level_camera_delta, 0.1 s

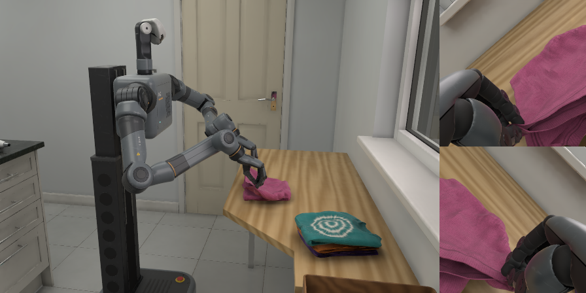R 138 521 1388, 10 100 1, 99 -10 10, 0, tips 16 51 118, 24 55 124, 6 58 124, -13 52 121. L 130 520 1631, 7 100 -3, -97 8 22, 0, tips 17 -45 120, 24 -57 124, 6 -56 124, -13 -51 121. Base. Camera 614, 0 26 97, 100 0 0

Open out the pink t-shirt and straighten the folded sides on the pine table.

R507482498500498500500t505521487i498481491m500488495r500500500 L510481500500499500500t505472484i498523489m500512494r500500500
